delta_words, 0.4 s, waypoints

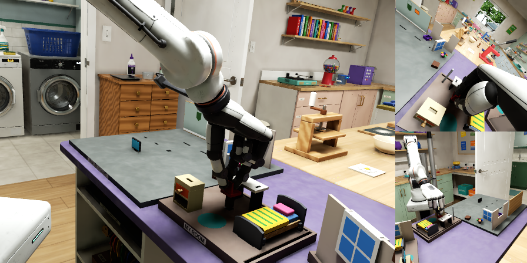R 93 283 677, 4 100 3, 78 -5 62, 1, tips 22 55 176, 33 77 178, 9 77 177, -14 60 80, -31 60 73. Base. Camera 378, 2 26 96, 100 -10 0

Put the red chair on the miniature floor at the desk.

R down 8 tipaway 0 close 1t502516495i498491497m499492497r500500500l501499500 B500500500
